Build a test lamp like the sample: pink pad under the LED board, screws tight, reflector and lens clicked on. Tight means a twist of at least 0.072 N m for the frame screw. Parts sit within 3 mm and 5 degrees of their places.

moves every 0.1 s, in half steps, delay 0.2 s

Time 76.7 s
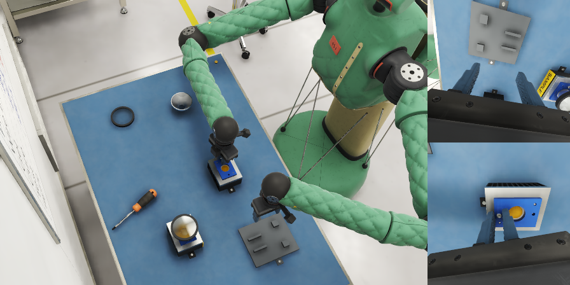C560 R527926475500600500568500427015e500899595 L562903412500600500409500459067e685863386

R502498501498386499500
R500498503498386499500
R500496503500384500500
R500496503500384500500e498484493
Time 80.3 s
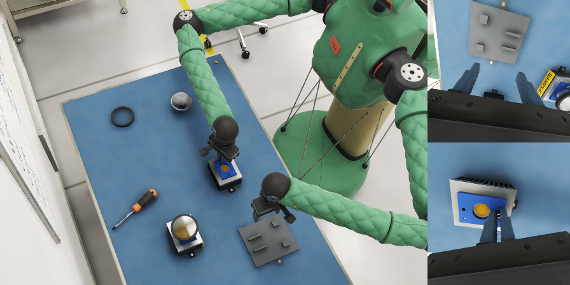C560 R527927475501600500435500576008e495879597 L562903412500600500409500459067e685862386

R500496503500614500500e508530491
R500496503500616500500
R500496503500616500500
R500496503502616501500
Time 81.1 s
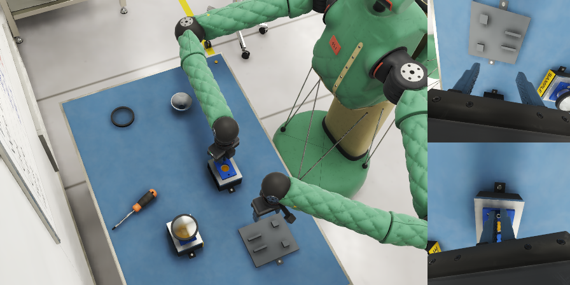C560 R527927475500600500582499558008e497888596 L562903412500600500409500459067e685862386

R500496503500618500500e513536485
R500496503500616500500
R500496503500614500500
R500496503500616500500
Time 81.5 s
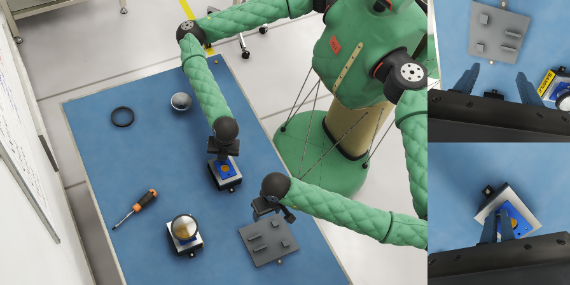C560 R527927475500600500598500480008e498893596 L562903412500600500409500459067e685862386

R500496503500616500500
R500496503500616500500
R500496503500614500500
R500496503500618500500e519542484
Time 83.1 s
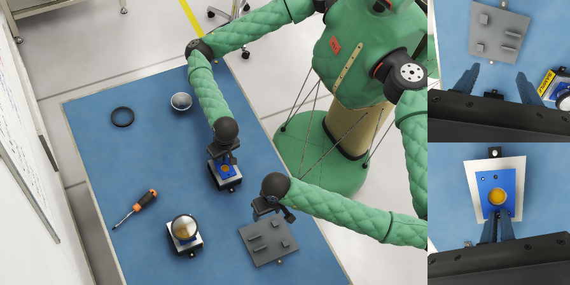C560 R527927475500600500416500446011e506914592 L562903412500600500409500459067e685863386

R503496503500492500500
R502496501500454500500
R500496503500412500500
R500498503500390500500e486468504
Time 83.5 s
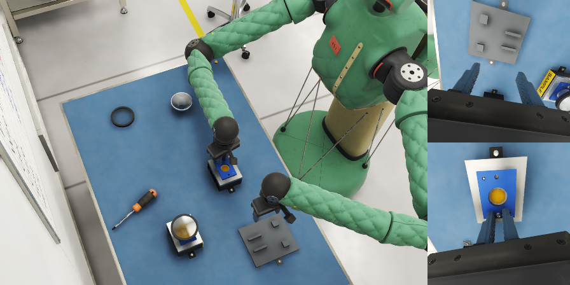C560 R528927474500600500423500436015e506912592 L562903412500600500409500459067e685863386

R502496504499384502500
R503496503498384499500
R500496503500384500500
R500498503500384500500
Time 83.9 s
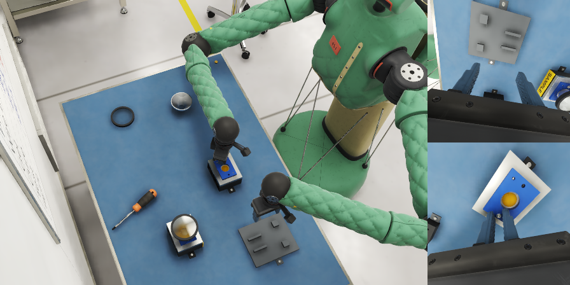C560 R528927475500600500482500402015e503907593 L562903412500600500409500459067e685863386

R500496503500382500500
R500496503498382499500
R502496501498386499500
R502496501500384500500
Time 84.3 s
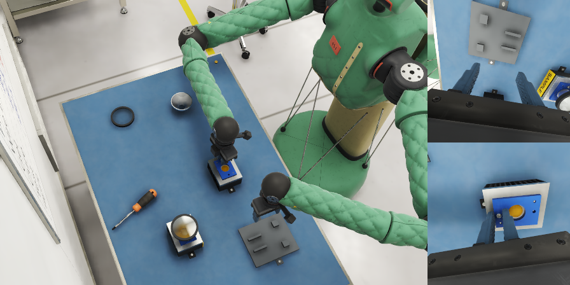C560 R527927475500600500568500426015e499897595 L562903412500600500409500459067e685863386

R502496501500382500500e495480496
R500496503500382500500
R500498503500384500500
R500496503498386499500
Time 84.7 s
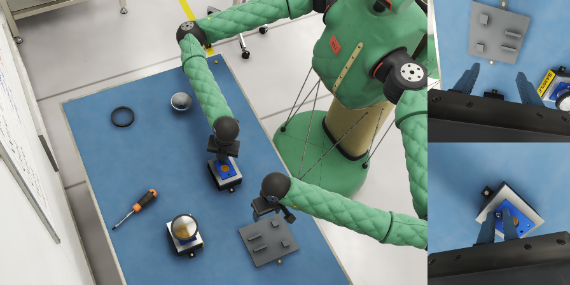C560 R527927475500600500600500490015e498892595 L562903412500600500409500459067e685863386

R502496504498384499500
R500496503500382500500
R502496501500382500500
R502498501500384500500
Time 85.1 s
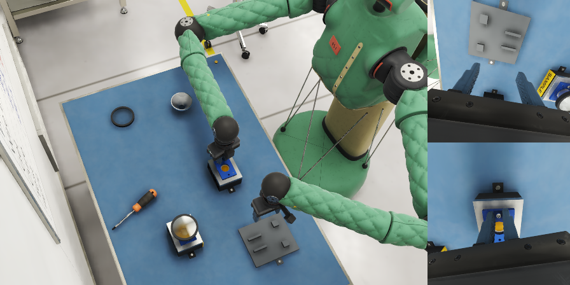C560 R527927475500600500575500566015e497888596 L562903412500600500409500459067e685863386

R500498503500384500500
R500496503500386500500
R502496504500384500500
R503496503498386499500
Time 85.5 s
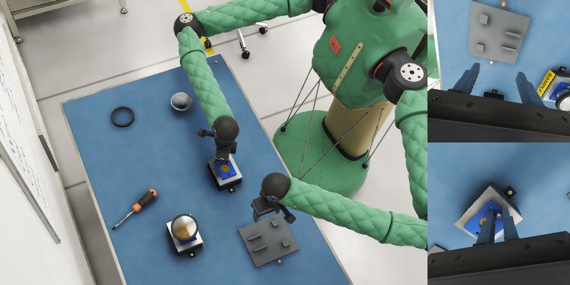C560 R527927475500600500502500600015e496883596 L562903412500600500409500459067e685863386

R502496501500386500500
R500498503500386500500e501494493
R500496503500384500500
R500496503500382500500
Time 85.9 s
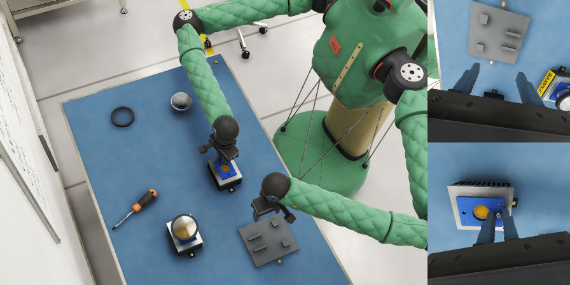C560 R527927475500600500429500571015e495879597 L562903412500600500409500459067e685863386

R502496501500390500500
R500498503500430500500
hold
R500496503500496500500
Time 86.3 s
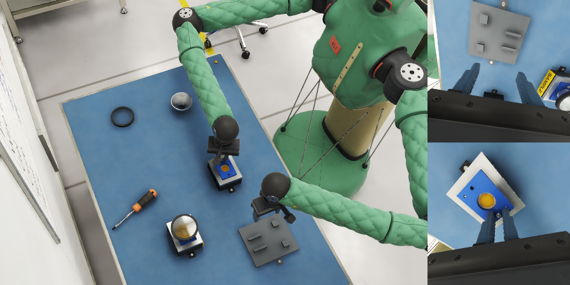C560 R528927475500600500400500501015e495876597 L562903412500600500409500459067e685863386

R502496501500500500492
hold
hold
hold
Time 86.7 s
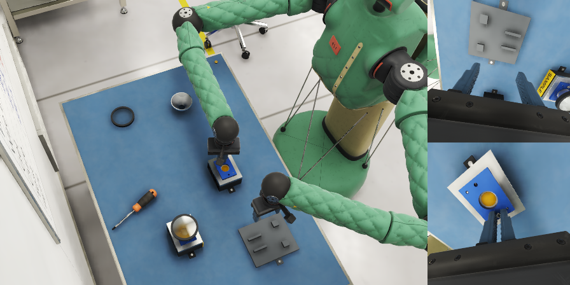C560 R527926475500600500400500495009e495875597 L562903412500600500409500459067e685863386

R500498503500500500497
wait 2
R500498503499546502500
R500498503499592502500
R500498503500614500500
R500498503500614500500
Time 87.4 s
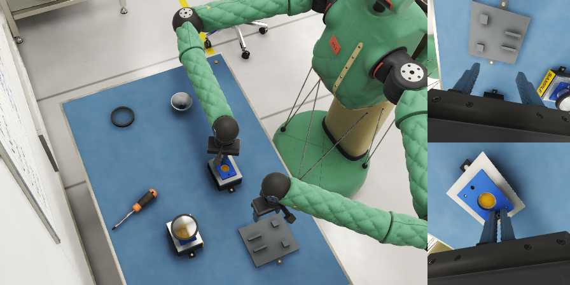C560 R527926475500600500404500526008e495876597 L562903412500600500409500459067e685863386

R500498503500614500500
R500498503500614500500e506530492
R500498503500616500500
R500498503499618502500
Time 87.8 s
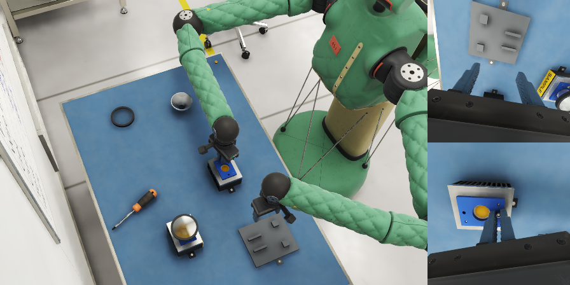C560 R527926475500600500443500582008e495879596 L562903412500600500409500459067e685863386

R500498503499616502500
R500496503500616500500
R500496503500616500500
R500496503499616502500
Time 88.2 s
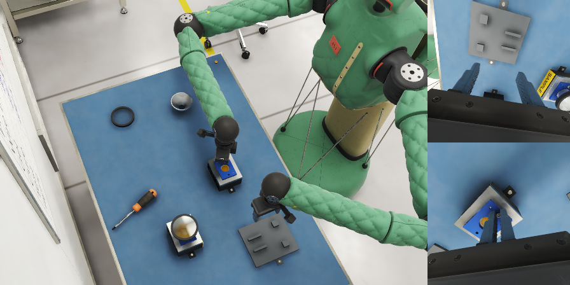C560 R527927475500600500523500597008e496883596 L562903412500600500409500459067e685863386

R500496503499616502500
R500496503500616500500
R500496503500616500500e511534491
R500496503500616500500
